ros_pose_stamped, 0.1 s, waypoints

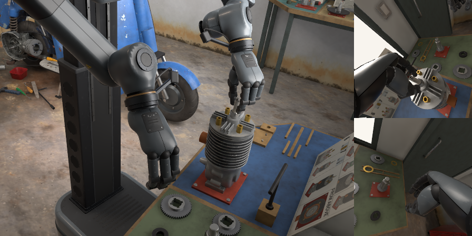R 556 -337 263, -1 0 -100, 94 -34 -1, 28, tips 17 24 124, 26 69 125, 6 69 125, -15 69 121. L 527 -7 278, -2 -1 -100, -92 40 1, 11, tips 17 -27 123, 25 -66 125, 6 -44 75, -13 -40 66. Base. Camera 910 -750 755, -52 66 -55, 75 66 9
right_pose: {position: {x: 0.5564, y: -0.3373, z: 0.2630}, orientation: {x: -0.819, y: -0.573, z: 0.004, w: 0.004}}
right_gripper: {position: 0.0282}
right_thumb: {thumb_x: 0.0168, thumb_y: 0.0244, thumb_z: 0.1238}
right_index: {index_x: 0.0255, index_y: 0.0691, index_z: 0.1251}
right_middle: {middle_x: 0.0056, middle_y: 0.0690, middle_z: 0.1247}
right_ring: {ring_x: -0.0145, ring_y: 0.0687, ring_z: 0.1208}
left_pose: {position: {x: 0.5271, y: -0.0066, z: 0.2781}, orientation: {x: 0.549, y: -0.835, z: -0.002, w: 0.010}}
left_gripper: {position: 0.0114}
left_thumb: {thumb_x: 0.0172, thumb_y: -0.0268, thumb_z: 0.1233}
left_index: {index_x: 0.0252, index_y: -0.0655, index_z: 0.1247}
left_middle: {middle_x: 0.0056, middle_y: -0.0440, middle_z: 0.0748}
left_ring: {ring_x: -0.0131, ring_y: -0.0401, ring_z: 0.0664}
base: {forward: 0.0000, left: 0.0000, turn_left: 0.000}

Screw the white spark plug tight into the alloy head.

right_pose: {position: {x: 0.5572, y: -0.3377, z: 0.2626}, orientation: {x: -0.819, y: -0.574, z: 0.005, w: 0.004}}
right_gripper: {position: 0.0280}
right_thumb: {thumb_x: 0.0167, thumb_y: 0.0245, thumb_z: 0.1238}
right_index: {index_x: 0.0252, index_y: 0.0689, index_z: 0.1243}
right_middle: {middle_x: 0.0056, middle_y: 0.0689, middle_z: 0.1247}
right_ring: {ring_x: -0.0147, ring_y: 0.0689, ring_z: 0.1208}
left_pose: {position: {x: 0.5251, y: -0.0064, z: 0.2794}, orientation: {x: 0.815, y: -0.580, z: -0.001, w: 0.002}}
left_gripper: {position: 0.0075}
left_thumb: {thumb_x: 0.0171, thumb_y: -0.0309, thumb_z: 0.1223}
left_index: {index_x: 0.0252, index_y: -0.0615, index_z: 0.1237}
left_middle: {middle_x: 0.0056, middle_y: -0.0440, middle_z: 0.0743}
left_ring: {ring_x: -0.0132, ring_y: -0.0401, ring_z: 0.0659}
base: {forward: 0.0000, left: 0.0000, turn_left: 0.001}
